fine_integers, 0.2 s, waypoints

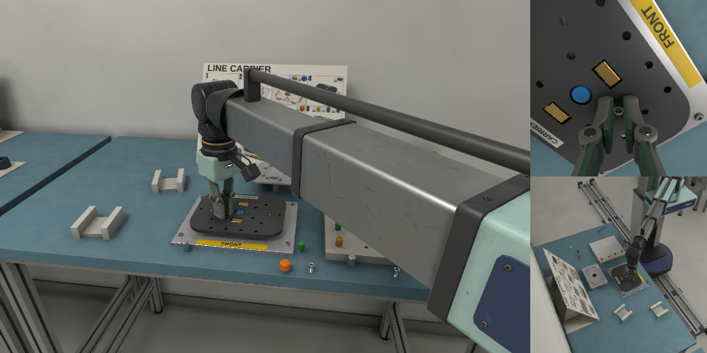R 553 -600 892, 0 0 -100, 60 80 0, 9. Base. Camera 385 -22 1279, 12 -88 -46, -99 -14 0
55298,-60033,89246,9904,29795,10,864,0,0,0

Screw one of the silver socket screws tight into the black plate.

55297,-60035,89446,10227,29683,14,2281,18,0,0
